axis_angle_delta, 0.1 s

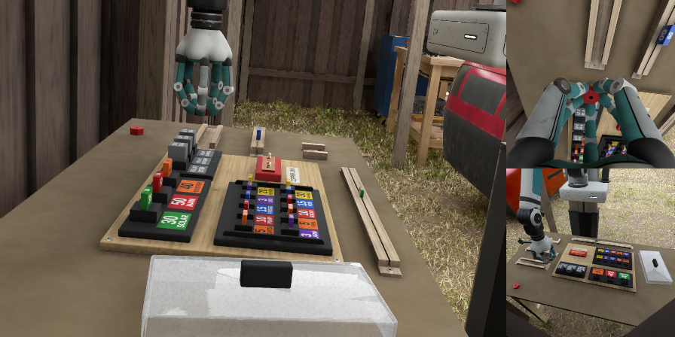R 598 -57 956, 0 0 -100, -67 75 0, 23, tips 0 -18 146, 19 -6 146, 12 17 147, -12 16 146, -18 -5 146. Base. Camera 518 1090 1153, -3 -96 -26, -100 0 8

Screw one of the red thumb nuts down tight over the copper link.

position: -3.0 2.3 0.0; rotation: 0.00 0.01 1.00 9.0; gripper: 0.9; thumb: 0.0 1.2 -0.6; index: -1.6 0.6 -0.9; middle: -1.1 -1.5 -1.0; ring: 1.1 -1.3 -0.9; little: 1.6 0.5 -0.9
base: 0.0 0.0 0.0
